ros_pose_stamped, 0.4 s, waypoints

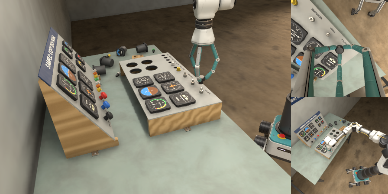R 571 -393 950, 0 0 -100, 41 91 0, 25, tips 0 -18 198, 17 10 199, -16 10 199. Base. Camera 1369 -90 1392, -68 -51 -53, -55 83 -8
pose: {position: {x: 0.5715, y: -0.3933, z: 0.9504}, orientation: {x: -0.211, y: -0.977, z: -0.001, w: 0.002}}
gripper: {position: 0.0252}
thumb: {thumb_x: 0.0000, thumb_y: -0.0185, thumb_z: 0.1978}
index: {index_x: 0.0166, index_y: 0.0102, index_z: 0.1989}
middle: {middle_x: -0.0163, middle_y: 0.0100, middle_z: 0.1986}
base: {forward: 0.0000, left: 0.0000, turn_left: 0.000}

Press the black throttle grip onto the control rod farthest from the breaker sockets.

pose: {position: {x: 0.5801, y: -0.3844, z: 0.9466}, orientation: {x: -0.211, y: -0.977, z: -0.001, w: -0.001}}
gripper: {position: 0.0106}
thumb: {thumb_x: 0.0000, thumb_y: 0.0050, thumb_z: 0.1893}
index: {index_x: -0.0156, index_y: -0.0100, index_z: 0.1829}
middle: {middle_x: 0.0154, middle_y: -0.0087, middle_z: 0.1834}
base: {forward: 0.0000, left: 0.0001, turn_left: 0.000}
